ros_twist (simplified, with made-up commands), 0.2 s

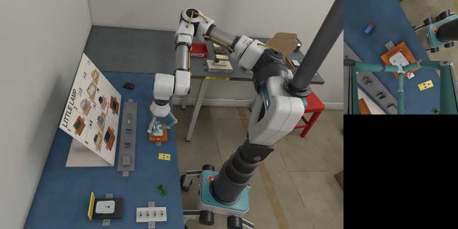R 458 -7 24, 1 0 -100, -63 77 -1, 12, tips 0 -13 167, 11 6 167, -11 6 168. Base. Camera 393 627 864, 1 -67 -74, -98 -15 12

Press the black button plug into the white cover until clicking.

twist: {linear: {x: -0.002, y: -0.001, z: 0.020}, angular: {x: 0.00, y: 0.00, z: 0.00}}
gripper: {position: 0.012}
thumb: {thumb_x: 0.000, thumb_y: 0.000, thumb_z: 0.000}
index: {index_x: 0.000, index_y: 0.000, index_z: 0.000}
middle: {middle_x: 0.000, middle_y: 0.000, middle_z: 0.000}
cmd_vel: {linear: {x: 0.000, y: 0.000}, angular: {z: 0.00}}
